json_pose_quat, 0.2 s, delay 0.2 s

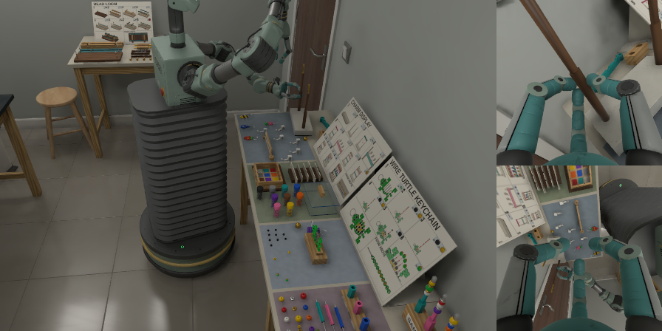R 338 -299 1281, 0 0 -100, -57 82 0, 31, tips 0 -24 146, 21 12 146, -20 12 147. L 654 13 924, 63 -78 2, -78 -63 0, 13, tips 0 20 147, 9 -7 144, -9 -8 144. Base. Camera -323 -1604 1867, 31 73 -61, 93 -37 3
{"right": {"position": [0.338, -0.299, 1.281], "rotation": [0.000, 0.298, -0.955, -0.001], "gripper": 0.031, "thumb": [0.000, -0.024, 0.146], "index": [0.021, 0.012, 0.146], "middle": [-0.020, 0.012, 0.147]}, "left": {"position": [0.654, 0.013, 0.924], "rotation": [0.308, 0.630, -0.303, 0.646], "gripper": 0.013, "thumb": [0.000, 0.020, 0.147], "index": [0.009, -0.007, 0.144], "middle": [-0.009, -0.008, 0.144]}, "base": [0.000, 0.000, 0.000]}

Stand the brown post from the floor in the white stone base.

{"right": {"rotation": [0.001, 0.298, -0.955, -0.001]}, "left": {"position": [0.655, 0.013, 0.915], "rotation": [0.309, 0.628, -0.301, 0.648], "gripper": 0.000, "thumb": [0.000, 0.013, 0.144], "index": [0.007, -0.004, 0.142], "middle": [-0.008, -0.004, 0.143]}}
